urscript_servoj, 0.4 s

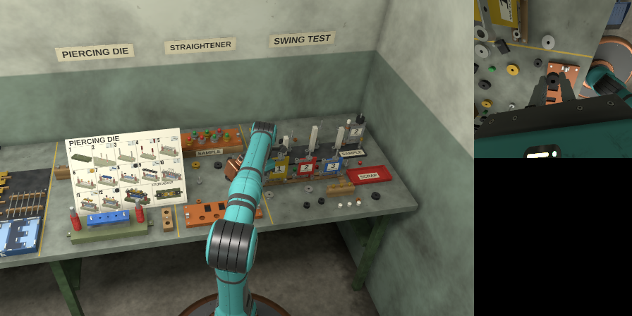R joints 20 -17 119 0 78 -134, 452 -143 128, 0 -1 -100, -91 -42 1, 24. Base. Camera -709 157 1300, 73 -13 -67, -15 -99 3
servoj([0.3465, -0.2971, 2.0769, -0.0073, 1.3624, -2.3466])
rq_move(198)
set_base([0.000, 0.000, 0.0000])

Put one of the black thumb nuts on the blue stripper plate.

servoj([0.0702, -0.3702, 2.0584, 0.0065, 1.4546, -2.3667])
rq_move(255)
set_base([0.000, 0.000, -0.0001])
